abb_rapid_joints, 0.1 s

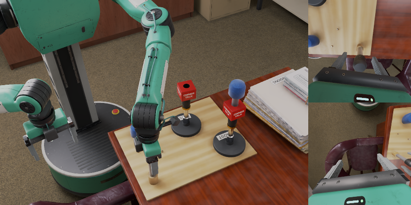R joints 83 39 -73 89 -96 102 -131, 651 -226 247, 0 0 -100, 0 100 0, 110. L joints 90 2 -106 42 101 -79 -65, 768 26 129, 0 0 -100, 97 -26 0, 79. Torso joints 616. Camera 1372 -248 1036, -64 32 -70, 50 86 -6
T_ROB_R: MoveAbsJ [82.6,38.7,-72.6,89.4,-96.4,102.1,-131.0], vmax, fine, tool0;
T_ROB_R: g_MoveTo 110.0;
T_ROB_L: MoveAbsJ [89.6,1.8,-105.9,42.5,101.4,-79.1,-65.4], vmax, fine, tool0;
T_ROB_L: g_MoveTo 79.3;
Set_torso [616.0];

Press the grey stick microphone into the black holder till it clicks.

T_ROB_L: MoveAbsJ [89.3,1.9,-105.9,42.4,101.1,-78.7,-65.4], vmax, fine, tool0;
